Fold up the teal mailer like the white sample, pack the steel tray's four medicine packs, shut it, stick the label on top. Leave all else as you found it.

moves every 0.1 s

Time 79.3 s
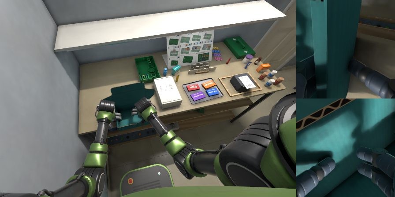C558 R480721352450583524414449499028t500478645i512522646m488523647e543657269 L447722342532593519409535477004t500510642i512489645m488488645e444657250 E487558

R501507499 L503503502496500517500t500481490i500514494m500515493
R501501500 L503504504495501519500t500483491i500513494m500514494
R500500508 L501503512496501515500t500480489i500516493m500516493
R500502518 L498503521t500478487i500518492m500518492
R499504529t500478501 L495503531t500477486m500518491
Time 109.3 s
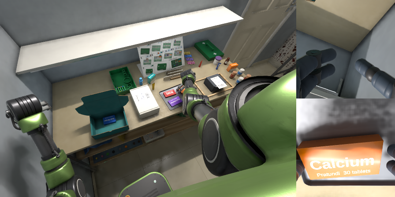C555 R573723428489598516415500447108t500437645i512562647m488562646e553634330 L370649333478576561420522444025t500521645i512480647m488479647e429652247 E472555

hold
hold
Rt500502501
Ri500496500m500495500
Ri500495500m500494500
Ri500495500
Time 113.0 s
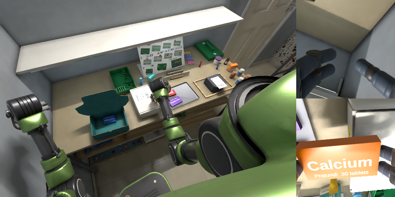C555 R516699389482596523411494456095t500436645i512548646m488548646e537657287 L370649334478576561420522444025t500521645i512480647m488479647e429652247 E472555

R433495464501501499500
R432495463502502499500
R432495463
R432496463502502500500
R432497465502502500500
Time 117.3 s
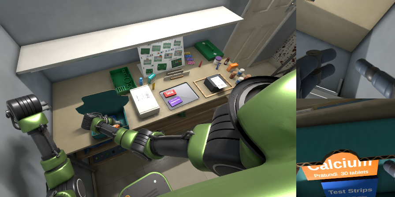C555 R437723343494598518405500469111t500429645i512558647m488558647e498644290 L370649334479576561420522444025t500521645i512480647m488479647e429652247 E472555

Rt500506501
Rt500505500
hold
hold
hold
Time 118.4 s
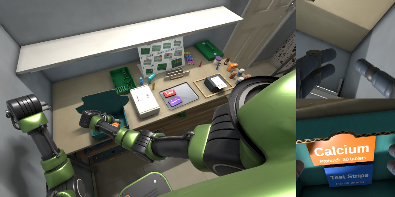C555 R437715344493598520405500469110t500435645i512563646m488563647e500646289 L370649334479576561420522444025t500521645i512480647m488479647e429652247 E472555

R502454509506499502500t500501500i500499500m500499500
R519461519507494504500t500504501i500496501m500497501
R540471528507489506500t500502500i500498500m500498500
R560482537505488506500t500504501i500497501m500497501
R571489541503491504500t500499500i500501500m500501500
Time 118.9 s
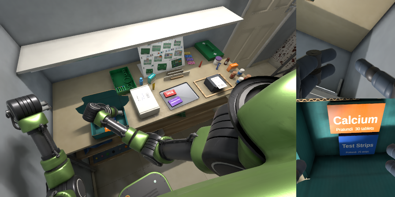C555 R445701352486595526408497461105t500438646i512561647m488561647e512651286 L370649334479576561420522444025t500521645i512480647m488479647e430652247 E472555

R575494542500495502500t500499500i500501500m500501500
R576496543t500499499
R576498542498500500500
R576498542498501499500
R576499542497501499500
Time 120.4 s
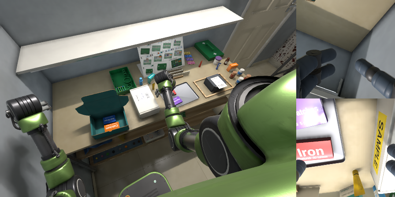C555 R530702401488598517408495461106t500438645i512561647m488561647e537653301 L370649334479576561420522444025t500521645i512480647m488479647e429652247 E472555

R544525530501502492500
R527520519
R513512510502501496500
hold
R501500500
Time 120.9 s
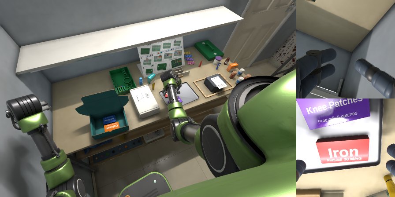C555 R544710411495598518407502464106t500438645i512561647m488561647e539650308 L370649333478576561420522444025t500521645i512480647m488479647e429652247 E472555

hold
hold
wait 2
R499499499
hold
R499499498
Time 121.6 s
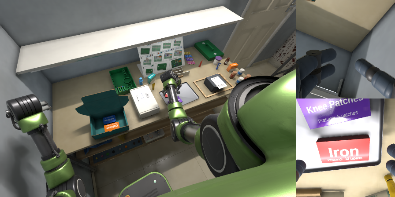C555 R544710411496598519407503464106t500438645i512561647m488561647e539650308 L370649333478576561420522444025t500521645i512480647m488479647e429652247 E472555

hold
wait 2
R500508505499500500500
R500518511497501500500
R500526515496501500500
R500529515495501500500
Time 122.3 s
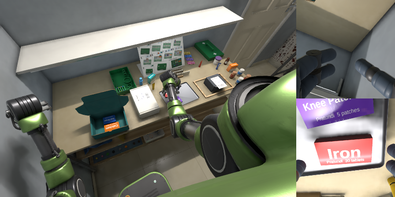C555 R544714414496599516407502464106t500438645i512561647m488561647e539647313 L370649334478576561420522444025t500521645i512480647m488479647e429652247 E472555

R500528511495500500500
R500524506495500500500
R500516502496500500500
hold
hold
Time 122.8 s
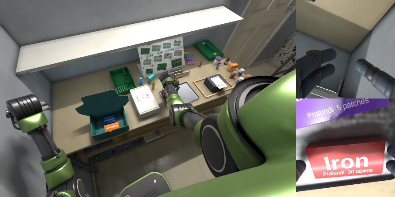C555 R544723416496599510407500464106t500438645i512561647m488561647e538641322 L370649333478576561420522444025t500521645i512480647m488479647e429652246 E472555

Rt500505501i500497500m500497500
Rt500506501i500496500m500496500
Rt500505500i500496500
Rt500504500i500496500m500496500
Rt500504500i500496500m500496500
Rt500504500i500496500m500496500
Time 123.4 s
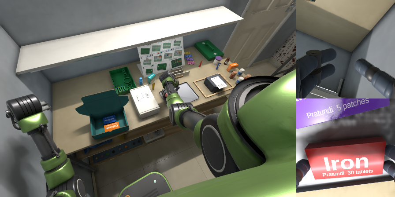C555 R544724416496599510407500464094t500445646i512556647m488556647e538641323 L370649333478576561420522444025t500521645i512480647m488479647e429652247 E472555

Rt500504500i500496500m500496500
Rt500501500i500499500m500499500
Rt500504500i500497500m500497500
Rt500507501i500495501m500495501
hold
Rt500507500i500494500m500494500
Rm500494500
Ri500494500
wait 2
R500489497504500500500
R498477493507500500500
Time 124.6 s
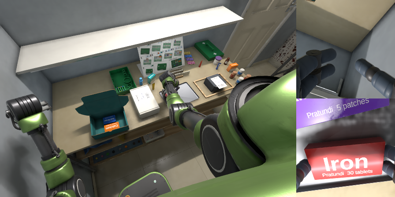C555 R544723416496599510407500464090t500447645i512554646m488554647e538641322 L370649333478576561420522444025t500521645i512480647m488479647e429652247 E472555

R491464481505499501500
R482456469501498503500
R471454460497497504500
R462457457495498505500
R454462458495498504500
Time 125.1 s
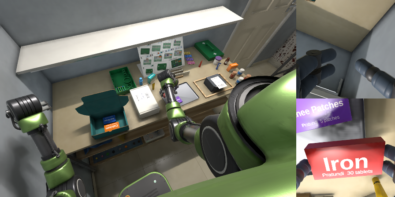C555 R536708406493599513407498462090t500447645i512554646m488554647e537650307 L370649333478576561420522444025t500521645i512480647m488479647e429652247 E472555

R448468459496498504500
R443476459
R441482458
R439487458500500500500
R438491458501500500500
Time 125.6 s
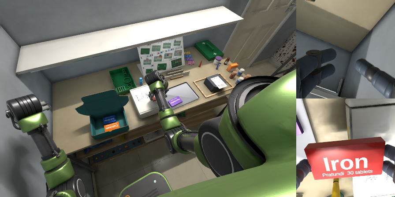C555 R515698390490599510408494461090t500447645i512554646m488554647e533654297 L370649334478576561420522444025t500521645i512480647m488479647e429652247 E472555

R437494459502500499500
R437496461
R436497463503500500500
R435498464504500500500
R435499465505500501500
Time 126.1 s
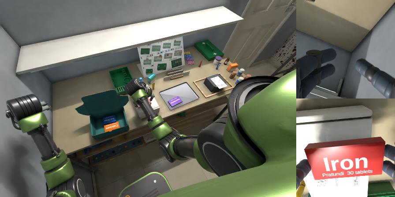C555 R490697376491599514408497461090t500447645i512554646m488554647e527655290 L370649334478576561420522444025t500521645i512480647m488479647e429652247 E472555

R434500466506501501500
R434500468506501501500
R433501469507501502500
R433502470507501503500
R433505470508501503500
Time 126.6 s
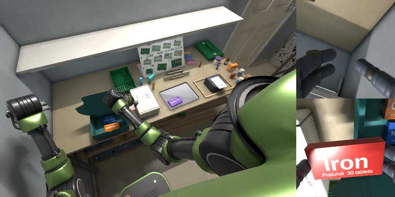C555 R464697364490597523407499462090t500447645i512554646m488554647e518653288 L370649334478576561420522444025t500521645i512480647m488479647e429652247 E472555

R434507469508502503500
R436509469508504503500
R442509471506505502500
R450509475505506502500
R467506483
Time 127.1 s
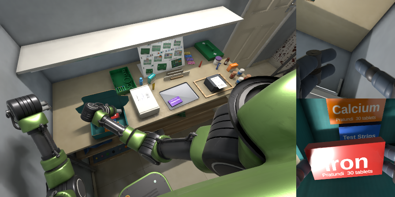C555 R439701353489594533406500467090t500447645i512554646m488554647e505649288 L370649334478576561420522444025t500521645i512480647m488479647e429652247 E472555

R482503490
hold
hold
hold
hold
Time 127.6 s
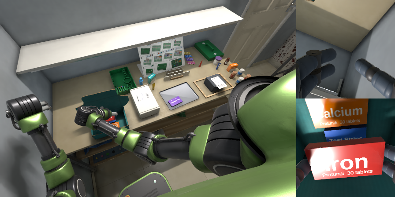C555 R435702350489593534405500469090t500447645i512554646m488554647e502647287 L370649334479576561420522444025t500521645i512480647m488479647e429652247 E472555

hold
hold
R502500500
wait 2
R499506510495501498500
R496513519490501497500
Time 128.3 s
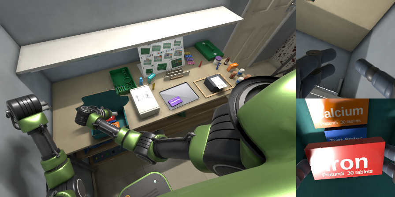C555 R435702351489594533405500469090t500447645i512554646m488554647e501647288 L370649334479576561420522444025t500521645i512480647m488479647e429652247 E472555

R495522522488501496500
R496530518490500497500
R498531510494500498500
R500528505
R501525501
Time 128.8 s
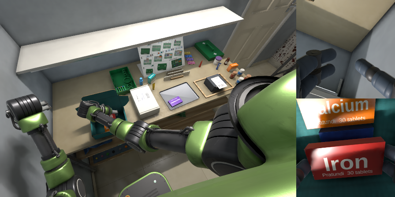C555 R433712357493597522405500470090t500447645i512554646m488554647e493638296 L370649333479576561420522444025t500521645i512480647m488479647e430652247 E472555

R502522500t500505500i500496500m500496500
R501516500t500502500i500499500m500499500
Rt500499500i500501500m500501500
R501503500t500498500i500502500m500502500
Rt500497500i500503500m500503500
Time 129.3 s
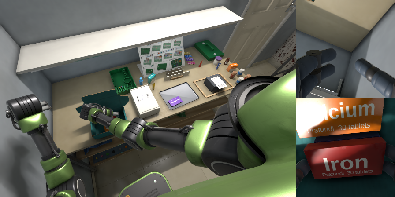C555 R433719357493597522405500470092t500446645i512555646m488555646e490636298 L370649334479576561420522444025t500521645i512480647m488479647e429652247 E472555

Rt500496500i500504500m500504500
Rt500493500i500505500m500505500
Rt500495500i500503500m500503500
hold
hold
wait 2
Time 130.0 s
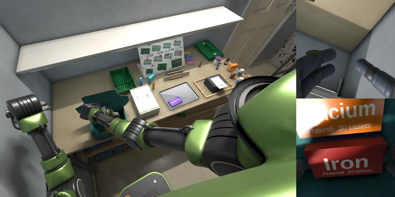C555 R433719357493597522405500470104t500439645i512560646m488560647e491636298 L370649334479576561420522444025t500521645i512480647m488479647e429652247 E472555

R501485499
R502471498
R503456494503500501500
R509450490505499502500t500497500i500503500m500503500
R529456497504496502500
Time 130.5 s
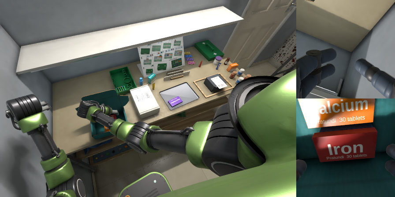C555 R433709356492597524405500470105t500438645i512561646m488561647e495641295 L370649333479576561420522444025t500521645i512480647m488479647e430652247 E472555

R552466507501493502500t500497500i500503500m500503500
R571479518498492501500
R580488523497494501500
R583494524496495500500
R584497524496497500500
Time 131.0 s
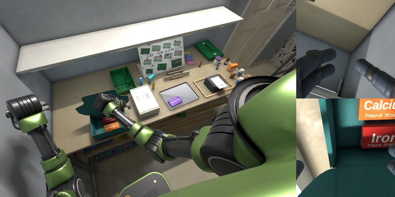C555 R457700362488597522408497462111t500435645i512563647m488563647e515652289 L370649334479576561420522444025t500521645i512480647m488479647e429652247 E472555

R583498523496497499500
R583499523497497499500
R583499523497497499500
R583499524497497499500
R582500524497498498500
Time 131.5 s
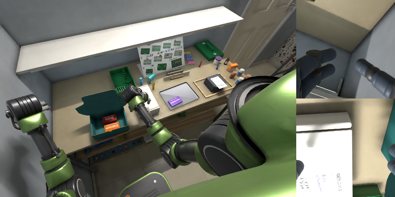C555 R489699372487598516410495458111t500435645i512563647m488564647e530656286 L370649334479576561420522444025t500521645i512480647m488479647e429652247 E472555

R582501523497498498500
R582501523497498498500
R582502523497498498500
R582504524497498497500
R581507524498498496500
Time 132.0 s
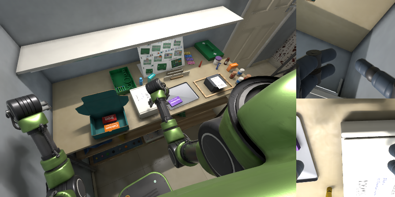C555 R521700381489599511411495455111t500435645i512563647m488564647e537657286 L370649334479576561420522444025t500521645i512480647m488479647e429652247 E472555

R579512523499497495500
R575518523500497494500
R564523521501498492500
R550526518502498492500
R531520512502499493500
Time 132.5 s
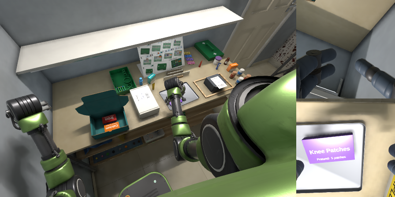C555 R549707390496599509412501452111t500435645i512563647m488564647e542656290 L370649334478576561420522444025t500521645i512480647m488479647e429652247 E472555

hold
hold
hold
hold
hold
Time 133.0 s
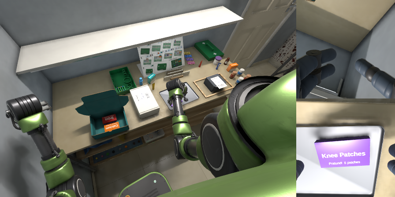C555 R553710392500599510413505452111t500435645i512563647m488564647e542656291 L370649334478576561420522444025t500521645i512480647m488479647e429652247 E472555

hold
hold
R499499499
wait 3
R500509505499500500500t500503500i500498500m500497500
R500519510497500500500t500505501i500497501
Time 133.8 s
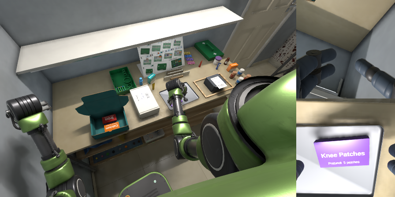C555 R553711392500599510413505452110t500436645i512563647m488563647e542656291 L370649334478576561420522444025t500521645i512480647m488479647e429652247 E472555

R500527514496500501500t500502500i500498500m500498500
R500529515495500501500
R500528511495500501500
R500524507494500500500
R500516503
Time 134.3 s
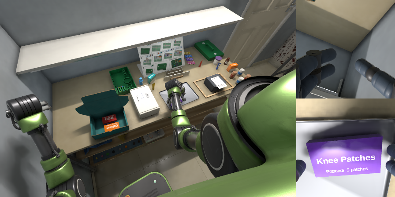C555 R552722397499600503412501452106t500438645i512561647m488561647e542653301 L370649334478576561420522444025t500521645i512480647m488479647e429652247 E472555

hold
hold
Rt500505500i500496500m500496500
Rt500506500i500495500m500495500
R500499499t500506500i500495500m500495500
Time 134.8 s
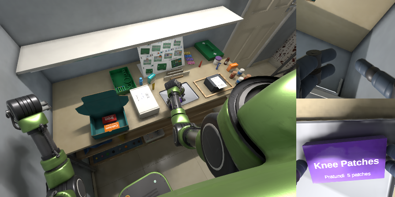C555 R552724397499600501413500452100t500441645i512558647m488558647e542652303 L370649334478576561420522444025t500521645i512480647m488479647e429652247 E472555

Rt500506500i500495500m500495500
Rt500502500i500499500m500499500
Rt500505501i500496501m500497501
Rt500508501i500494501m500494501
hold
Rt500508501i500493501
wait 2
R500489497504500500500m500493501
R498477494507500500500
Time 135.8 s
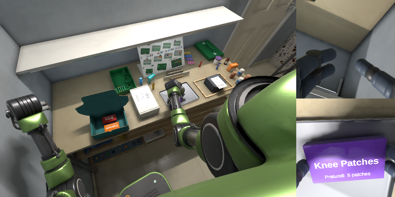C555 R552723397499600503413501452095t500444645i512556647m488557647e542652302 L370649333478576561420522444025t500521645i512480647m488479647e429652247 E472555

R489464484505501503500
R478456474501503506500
R465453469498504508500
R455455470497504508500
R446462472498503506500
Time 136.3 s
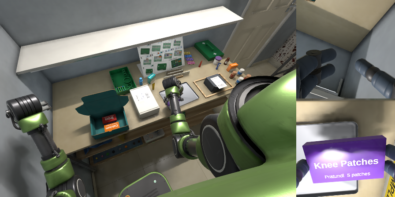C555 R542707389492600505411495455095t500444645i512556647m488556647e541656293 L370649334478576561420522444025t500521645i512480647m488479647e429652247 E472555

R440469474499503505500
R435477474500503503500
R433484473501503502500
R431489473502503501500
R431492474503503501500
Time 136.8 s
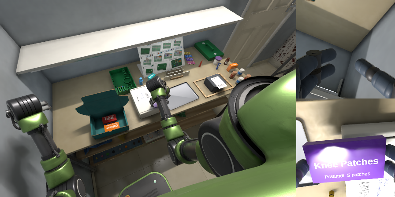C555 R516699379489599507409493459095t500444645i512556647m488556647e536657288 L370649334478576561420522444025t500521645i512480647m488479647e429652247 E472555

R431494475504503501500
R431495475504503501500
R431496475505503501500
R431497474506502501500
R431498474506502500500
